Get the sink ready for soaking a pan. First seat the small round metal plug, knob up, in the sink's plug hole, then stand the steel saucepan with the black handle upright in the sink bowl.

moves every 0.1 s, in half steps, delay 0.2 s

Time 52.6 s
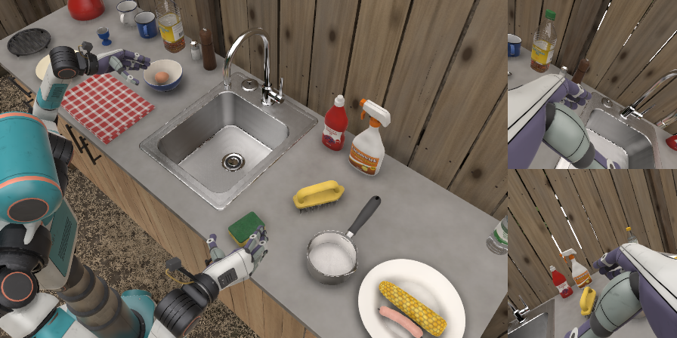C553 R479720364504538592598480504093t515490622i521603619m504605623r487605619l472601598e413776297 L402724511586548480485486402093t515510622i521397619m504395623r487394619l472399598e309766497

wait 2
Li501500500r500508502l500502501
Li502500500m501500500r500536501l501519507
Lm502500500r501558485l504543503
Li502500500r503562465l509561482
Lr504541461l509550468
Lr503518470l507528470
Lr501505486l503509483
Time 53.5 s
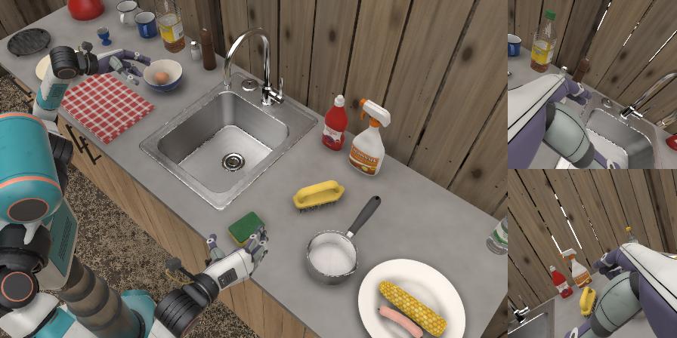C553 R479720364504538592598480504093t515490622i521603619m504605623r487605619l472601598e413776297 L402724511586548480485486402093t515510622i523397619m506395623r488450609l475439603e309766497

Ll502502494
L509506507502500501500t500496500i500503501m500504500r500501497l501501497
L527518521502500504500t500493500i500506502m500507500l501500498
L546532535502500507500t500490500i500509503m500510500
L559542548504500508500t500489500i500508502m500511500
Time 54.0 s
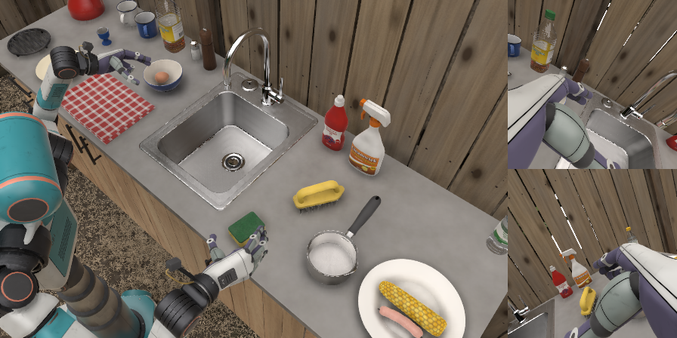C553 R479720364504538592598480504093t515490622i521603619m504605623r487605619l472601598e413776297 L403725512585548480485486402093t515508622i524398620m506397623r491468579l481468572e309765498

L565548553507500508500t500488500i500509502m500511500
L565550553507500508500t500488500i500509501m500512500
R498498499 L568550553505500509500t500490500i500510501m500512500e522472527
R502500501 L570550557505498509500t500493500i500511500m500512500
L568550555505498509500t500494500i500511500m500505500
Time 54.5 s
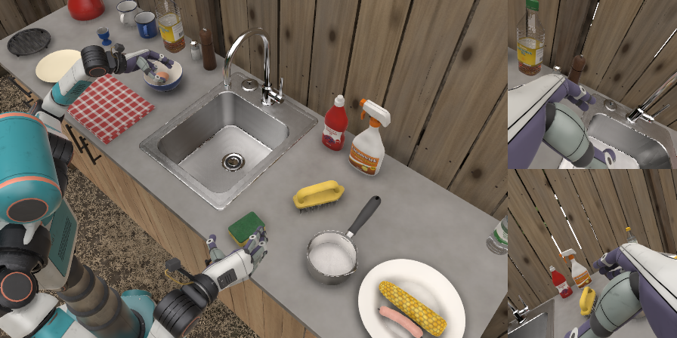C553 R479720364505538592598480503093t515490622i521603619m504605623r487605619l472601598e413776297 L421738525581556482485490402064t515491622i524412623m506414623r491469578l481468571e315760503

R499498502 L568548555505498509500t500495500i500505500m500505500
L570548557507498508500t500495500i500505500m500503500
L571548555507500508500t500501499m500504499e547458531
L570550554505500509500t501486497i499511499m500511497r500501496l501501497e550452531
L570550554505500509500t500502500i500501500m501501500r500500499l501500500e558450530
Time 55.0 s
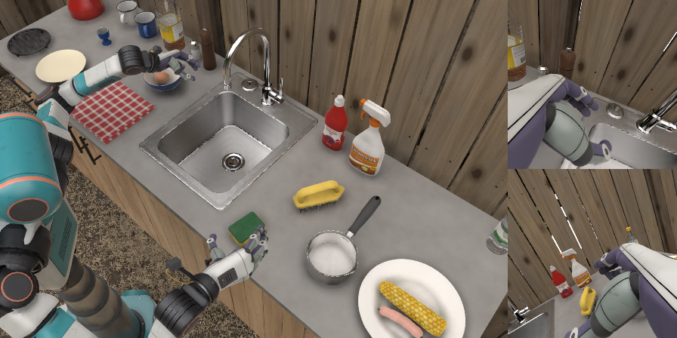C553 R479720364504538592598480504093t515490622i521603619m504605623r487605619l472601598e413776297 L441753541576564485486494401044t515483622i524423623m506424623r491469578l481468571e326751512

L571548555505498509500t499500501e565446527
L570548554505498509500t499505501i500496500r500499502e572436525
L565544550507500508500t499500500i500498500r500500501
L557540544507500508500
L546530538505498506500t500499500
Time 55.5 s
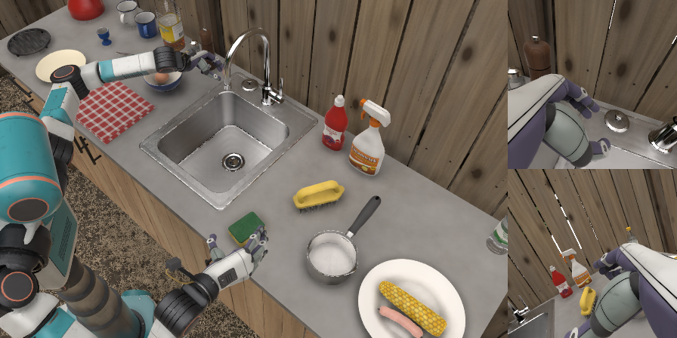C553 R479720364504538592598480504093t515490622i521603619m504605623r487605619l472601598e413776297 L460767555569571488486497401041t515481622i524426623m507426623r491468578l482468570e345735518

L534522528
L521510516502500501500
L508502506
R496498499
L498498499
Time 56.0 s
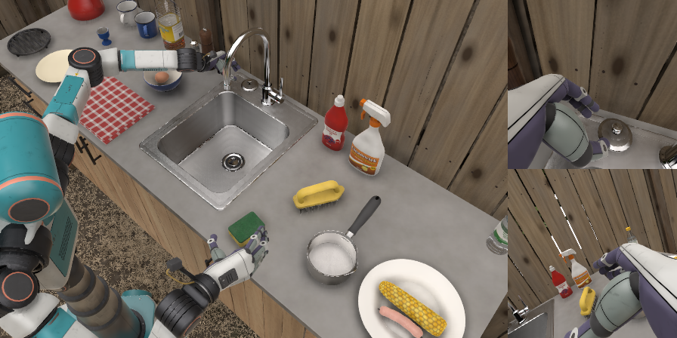C553 R479720364504538592598480504093t515490622i521603619m504605623r487605619l472601598e413776297 L470774563566574491486500401040t515480622i524425623m507425623r491469578l482468570e356726519

L501500498
L503498500
L513506500
L526518500
L534526501
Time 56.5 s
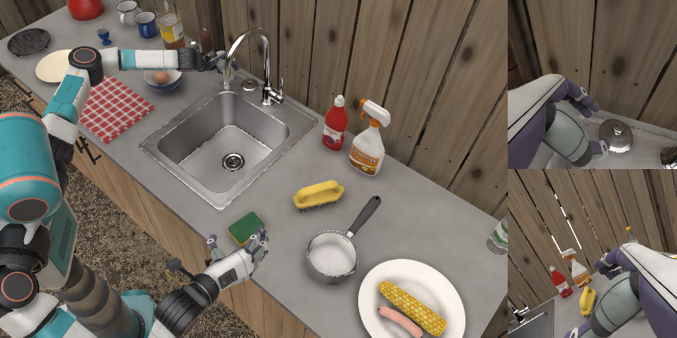C553 R479720364504538592598480504093t515490622i521603619m504605623r487605619l472601598e413776297 L470774563567574491486500401040t515480622i524425623m507425623r491469578l482468570e358724519

L535526504500498500500e561472489
L532526502e558474487
L526522500e548480487
L518520499e544486489
L516520499
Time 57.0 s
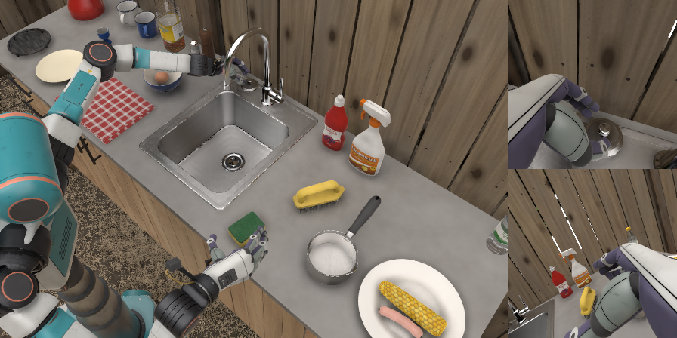C553 R479720364504538592598480504093t515490622i521603619m504605623r487605619l472601598e413776297 L479781563567574491487500401040t515480622i524425623m507425623r491469578l482468570e371718516

L511514499
R500498500
hold
Lm499498501
hold
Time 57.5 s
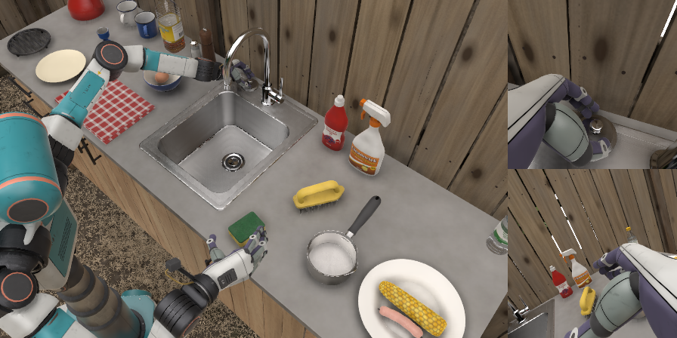C553 R479719364504538592598480504093t515490622i521603619m504605623r487605619l472601598e413776297 L482784563567574492487500401040t515480622i524425623m507426622r491469578l482468570e378717514

hold
L501504498
L500504500
hold
L497506500t500497500i500502500m500503500
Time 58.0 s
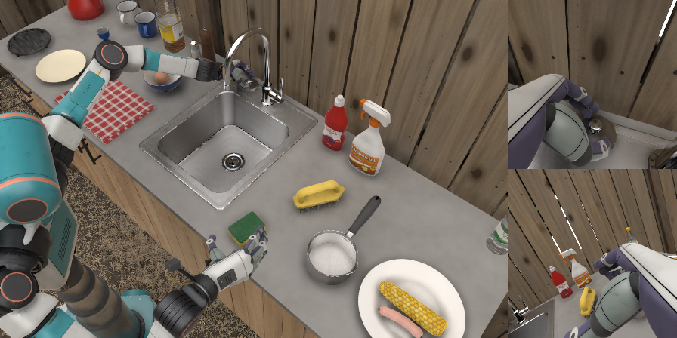C553 R479720364504538592598480504093t515490622i521603619m504605623r487605619l472601598e413776297 L483784563567574492487500401040t515480622i524425623m506425623r491469578l482468570e378717514

Lt500493500i500506500m500506500
Lt500490500i500509500m500510500
R498500499 L500504497t500489500i500511500m499512500
Lt500489500i500511499m499514499
Lt500498499i500501500m499504498
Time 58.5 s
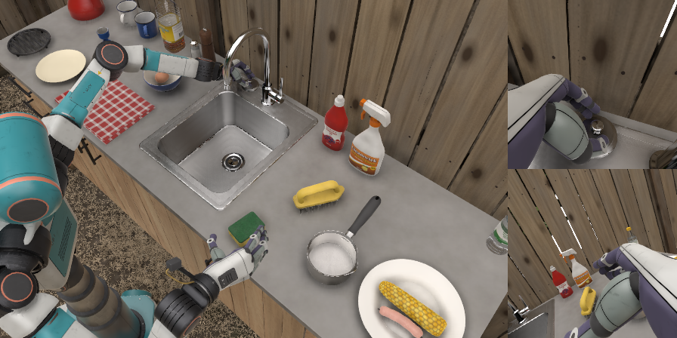C553 R479719364504538592598480504093t515490622i521603619m504605623r487605619l472601598e413776297 L483784563567574492487501401031t515475622i524430623m507427623r491469578l482468570e378717514

Lt501493497i499499499m499504497r500501497l501500498
L500506500t502487494i499501499m499505496r500501496l502501496
Lt502485494i499505498m499507497r500501496
Lt502484495i499506499m499509498r500501496l502500496
L496504502t501487496r500501496l502501496
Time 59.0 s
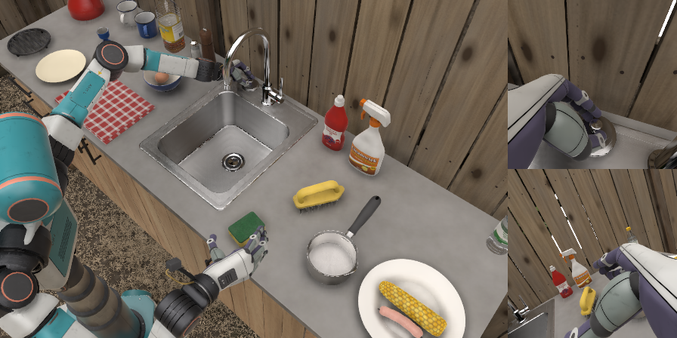C553 R479720364504538592598480504093t515490622i521603619m504605623r487605619l472601598e413776297 L483784563567574491487500401019t515469621i523437622m507433622r491469576l482468569e378717514

Lm499505499r500501496
Lt502485495i500507499m499506499r500501496l501501496
L496494499m499506498r500501496l501501496
L492472497500502503500m499507498r500501496
L482458484501506506500t501488496i499508498r500501496l500500498
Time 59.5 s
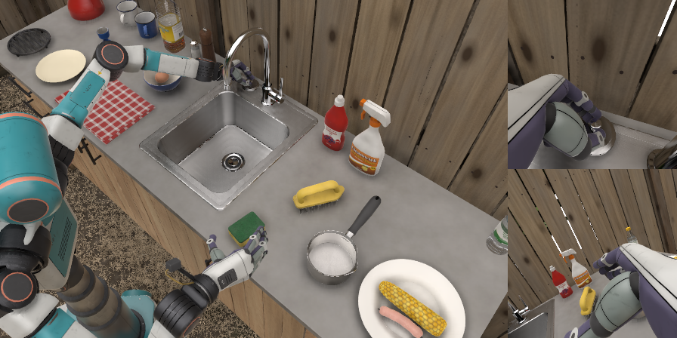C553 R479720364504538592598480504093t515490622i521603619m504605623r487605619l472601598e413776297 L483784563567574491487500401014t515467621i523438622m506436622r492471571l484470562e378717514

L463468456503510510500t501491497i499507498m500505498r500501496
L445488437504516511500t501490497i498508498r500500496l500499499
L438502427505520514500t502488496m500506498l500499499
L437506418505522514500t502485495i498509498m500507498r500500497
L438504414506524515500t502484494r500500497l500499499e415628492
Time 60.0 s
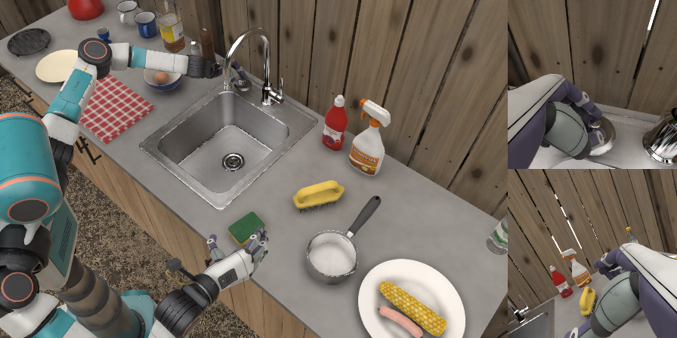C553 R479720364504538592598480504093t515490622i521603619m504605623r487605619l472601598e413776297 L475778554561578489479502402014t515467621i524438623m506437622r492472567l483470558e363718518

L441508416506524515500i499510497e434594484
L451520416505524516500m500508497r500499498
L474538416505522516500
L503556421505520514500
L522564426504518511500t502487495i499508498m499506497
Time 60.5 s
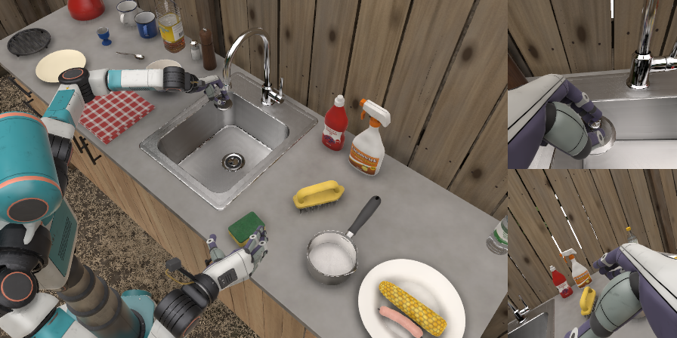C553 R479719364504538592598480504093t515490622i521603619m504605623r487605619l472601598e413776297 L457782529544588481457503410014t515466621i524438622m507437623r492472564l483469556e342745517

L526562434504516511500t502488496i499507499m499505498
L523558444504512511500t502487496m499506498e595366511
L522560452504512508500t502485495i498509498m500507498l501500501e610376494
L522568452501512508500t503484494i498510497m500508497
L515570461501508506500
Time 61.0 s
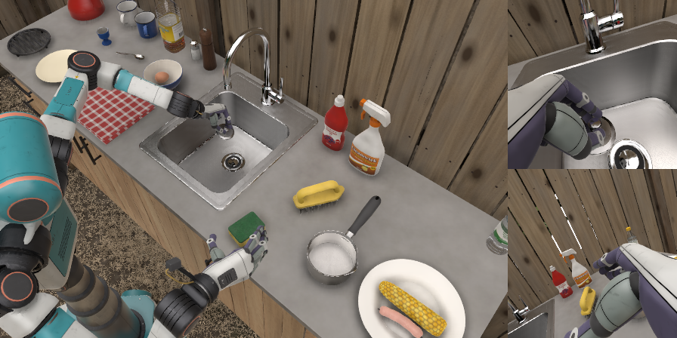C553 R479720364504538592598480504093t515490622i521603619m504605623r487605619l472601598e413776297 L461798512533592480445502417014t515466621i524438623m506437622r492471564l483469556e357725519

L508566476500504503500
L504554488e548508487
L500540497
L500522500
L499506502t502489496i499506498m500504498
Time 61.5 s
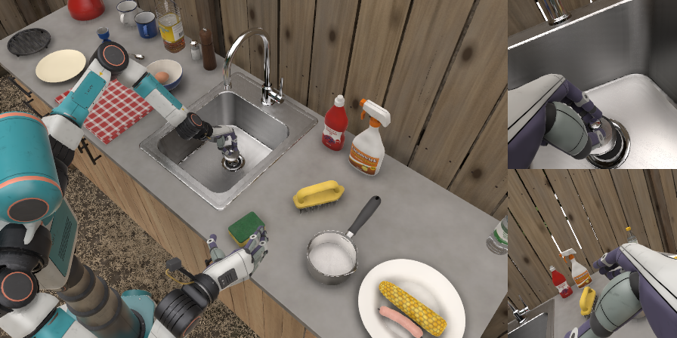C553 R479720364504538592598480504093t515490622i521603619m504605623r487605619l472601598e413776297 L465816503527594479439500420014t515467621i524438622m507437622r492471564l483469556e379717514

hold
hold
L500498500500502500500i499507499
hold
L500506500
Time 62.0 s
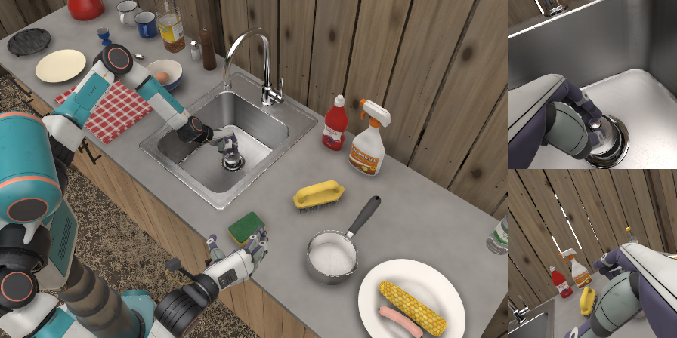C553 R479720364504538592598480504093t515490622i521603619m504605623r487605619l472601598e413776297 L465819503527594479439500420014t515467621i524438622m507437622r492471564l483469556e381718513

L500520500
L500526500e521508493
L498522499e521504493
L498516499e519502492
L499512502e518498493
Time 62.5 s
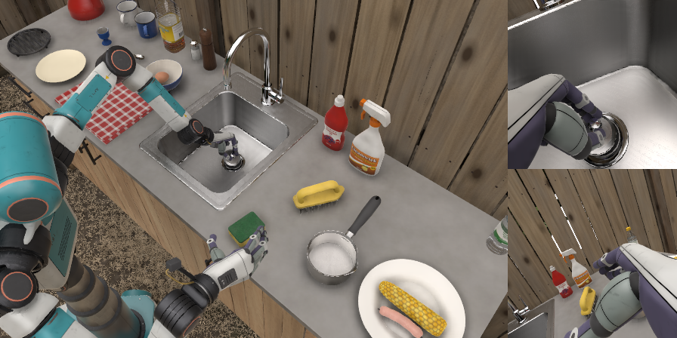C553 R479720364504538592598480504093t515490622i521603619m504605623r487605619l472601598e413776297 L465824503527594479439500421014t515467621i524438623m507437622r492471564l483469556e384720512

L499510502e520496490
L500512500t502488496m499505499e523494490
L500510500e520496490
Lt502489496i499504499
L498500499
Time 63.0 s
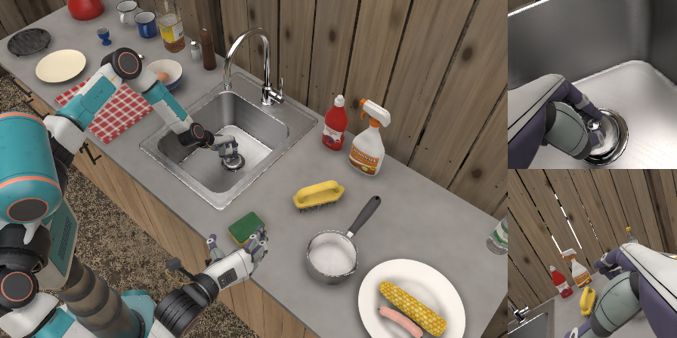C553 R479720364504538592598480504093t515490622i521603619m504605623r487605619l472601598e413776297 L465827503527594479439500421013t515467621i523440622m507437622r492471564l483469556e388719510

hold
hold
hold
R510506500499508504500t500501500i500499501m500498500r500498500l500499501 Lt500492497i499503499m500504498
R524516498497516510500t500505500i500496501m500495500r500495500l500497502 Lt500497500i500501500m500502500
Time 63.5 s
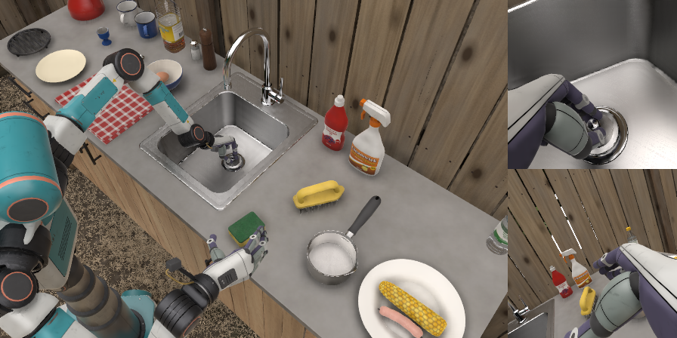C553 R479720364504538592598480504093t515490622i521603619m504605623r487605619l472601598e413776297 L465828503527594479439500421012t516466621i523441622m506437623r492471564l483469556e389719509

R534524498496522515500t500508500i500492502m500492500r500492500l500494503 Lt500501500i501500500m500499500r500500501l501500500
R541530496497528518500t500511500i500490503m500490500r500490500l500492504 Li500499500r500499500l501500500
R545532497497530518500t500511500i500493502m500489500r500489500l501492504e511500516 Lt500501499r500500499l499500500
R547532498495530519500t500511500i500494502m500488500r500489500l501493503e517498521 Li499499500m500499500r500500499l499500500
R547532498495530519500t500511500i500493501m500488500r500489500l501493503e517494521 Lt500503500i500497501m500496500
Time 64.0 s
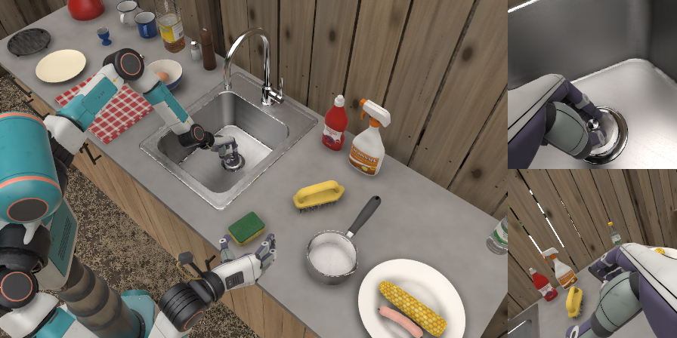C553 R488726363517541589599492485081t515499622i521595622m504596623r488596620l472595602e414776298 L465828503527594479439500421015t516468621i524439623m506436623r493471565l483469556e389719509

R545532497495530519500t500509500i500491501m500488500r500489500l500492503 L500496500t500507500i500490500m500492500r500500503l500500502
R545530497495530519500t500507500i500490501m500489500r500489500l500491503 L500478500t500509501i500489501m500489500r499499507l500500508
R547532498495532519500t500506500i500489500m500489500r500489500l500490502 L498456499t500507501i500491500m500495500r499499506l500500510
R546532500495532519500t500505500i500490500m500495500r500493500l500489502 L496436499500498497500i500496500m500499500r499499505l500500506
R543530500495530519500t500506500i500492500m500495500r500495500l500496501 L490424497498494496500t499501500r500499503e464454507
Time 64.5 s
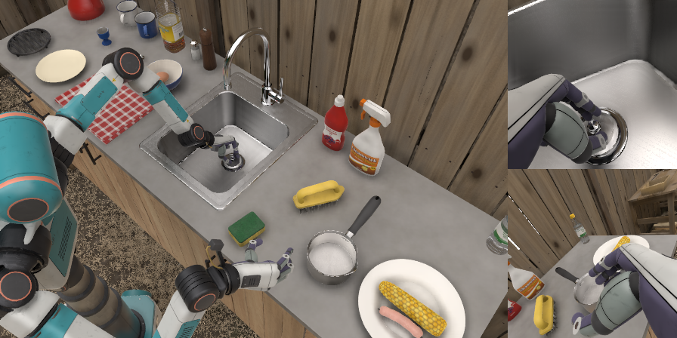C553 R502736362533549580590509457052t515513622i521583623m504578623r488579620l472582606e420773304 L465825503527594479439500421032t516475621i523430624m506427623r492471569l482469560e387716510

R546530500495530519500t500506500i500495500m500496500r500496500l500498500e525472517 L483418492496490495500i500501499r500499503l501500505e451456511
R549534495495530519500t500507500i500495500l500497500e526458502 L480416487495488491500r500499503e436466514
R548530494495530519500t500502499i500494499e527450498 L474414485494486488500r499499503e429472513
R545530497495532519500t501516495i500488498m500494498e529446505 L471412485493486487500r499500502l500499502e433468509
R547532498495532519500t500502500i500499500m500500499e530444513 L471412485491484488500r500500502e440458499
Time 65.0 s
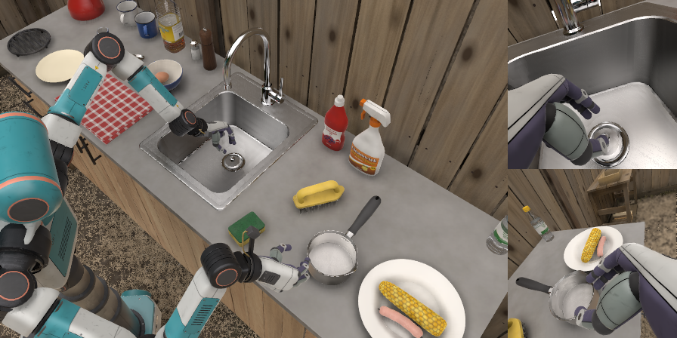C553 R514744362543559569573522435036t515521622i521573623m504571623r488571620l472575607e425766308 L462805502533592479444501417034t515477622i523428623m506427623r492469575l482469567e375707513

R548532499495530519500t500506499i500498500m500498500e530442520 L473414486493484489500l500499501e452446491
R547530501495530519500t499495502i500506501m500503501e530440530 L473422489494486488500r500500501l500499502e456452489
R546530500497528518500i500503500e528440539 L476434492495488491500e453470492
R543526500497526518500e524444544 L482448494495490494500e464480495
R538524499496524515500i500501500e521450549 L486464495498492496500e479480494
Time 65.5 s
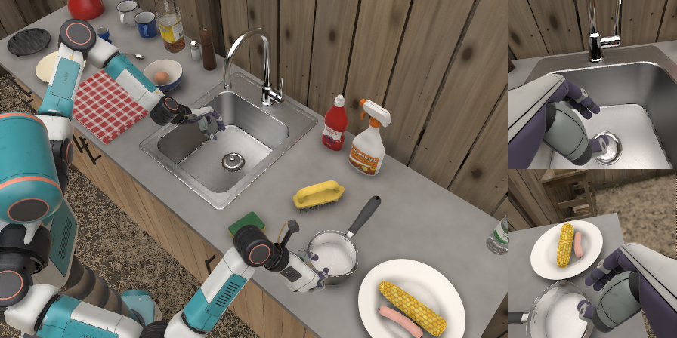C553 R530755360549571551543531415026t515528621i521568623m504569623r488571620l472572608e435747315 L454780498548585478458501409034t515477622i523429623m506427623r491469578l482468570e357694513

R530518498497518510500e515460547 L492480497500496497500e491486493
R521512499498514509500e508472539
Re504484521
R502500501
hold
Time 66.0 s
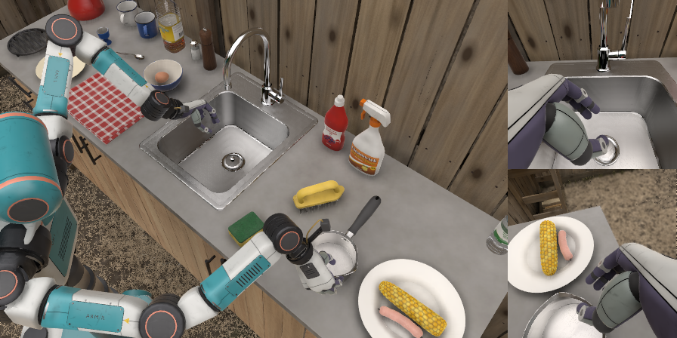C553 R538760359549578540523533408030t515525622i521570623m504570623r488571620l472572608e439737325 L452773497552583479462500407034t515477622i523429623m506427623r491469578l482468570e354692512

R498500499
hold
hold
hold
R498498499
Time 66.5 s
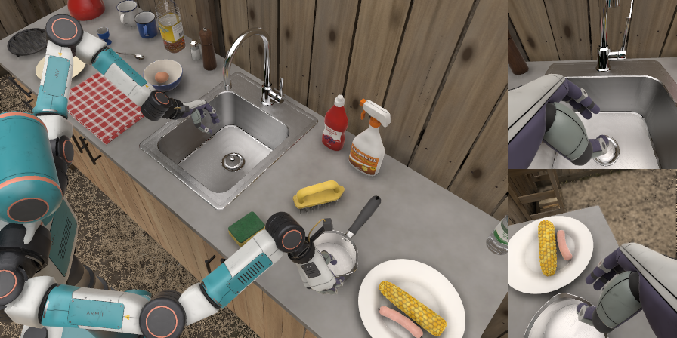C553 R538760359549578540523533408030t515525622i521570623m504570623r488571620l472572608e439737325 L452773497552583479462500407034t515477622i523429623m506427623r491469578l482468570e354692512

hold
hold
R504518505e500500503
R507538511e501500506
R509552512e501502506
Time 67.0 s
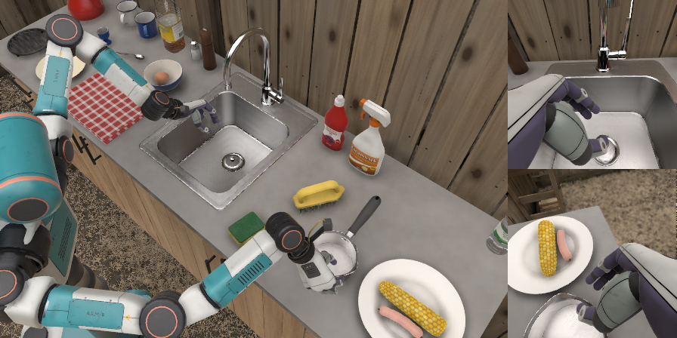C553 R538760359549578540523533408030t515525622i521570623m504570623r488571620l472572608e439737325 L452773497552583479462500407034t515477622i523429623m506427623r491469578l482468570e354692512

R509556512e499500504
R505556506e500506503
R502550501e499514502
R500544500
R500532500
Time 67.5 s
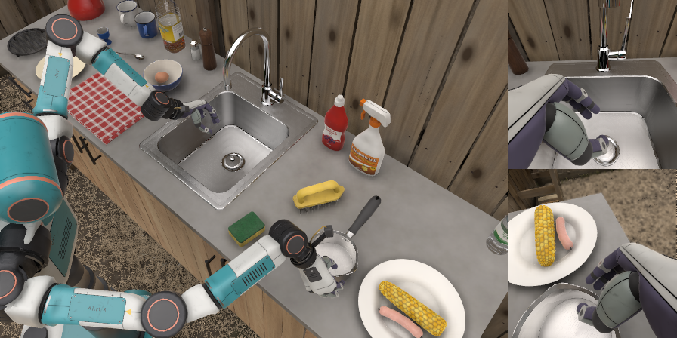C553 R540774362549578540523532408030t515525622i521570623m504570623r488571620l472572608e439738327 L452773497552583479462500407034t515477622i523429623m506427623r491469578l482468570e354692512

R497518500
hold
hold
hold
hold
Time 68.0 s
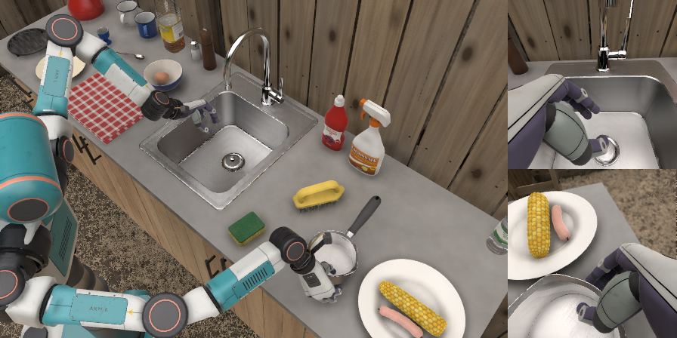C553 R540782362549578540523533408030t515525622i521570623m504570623r488571620l472572608e439741327 L452773497552583479462500407034t515477622i523429623m506427623r491469578l482468570e354692512

Rt500503500i500497500m500497500r500495500l500494500
Rt500505500i500496500m500495500r500494500l500493500
Ri500496500r500494500l500493500
Rt500504500i500496500m500495500r500494500l500494500
Rt500504500i500496500m500495500r500494500
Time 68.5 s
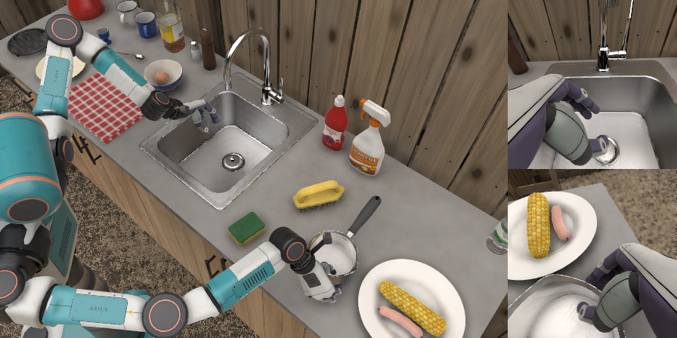C553 R540782362549578540523533408025t515527622i521568623m504568623r488567620l472568608e439741327 L452773497552583479462500407034t515477622i523429623m506427623r491469578l482468570e354692512

Rt500504500i500496500m500495500r500494500l501496500
Rt500504500i500495499m500495500r500494500l501496500
Rt500504500i500495499m500495500r500494500l500496500
Rt500504500m500495500r500494500l500496500
Rt500504500i500499500m500495500r500495500l500495499
